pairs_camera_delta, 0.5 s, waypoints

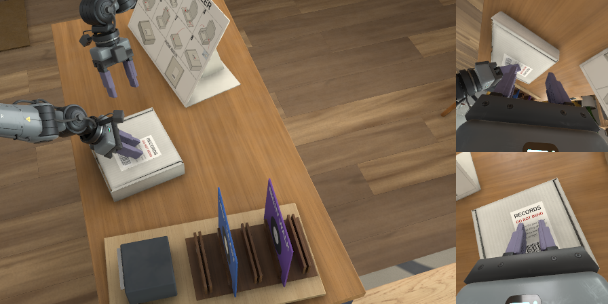R -246 -10 1395, 62 30 72, 29 77 -57, 28. L -280 -172 1406, 21 86 46, 70 -46 54, 60. Base. Camera 1181, 1 -60 -80

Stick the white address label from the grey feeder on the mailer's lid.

R: position x=+31 y=-16 z=+4 rotation rx=-0.2 ry=-0.4 rz=+0.3 grip=+1 | L: position x=+0 y=-1 z=+0 | base forward=+0 left=+0 turn_left=+0.0
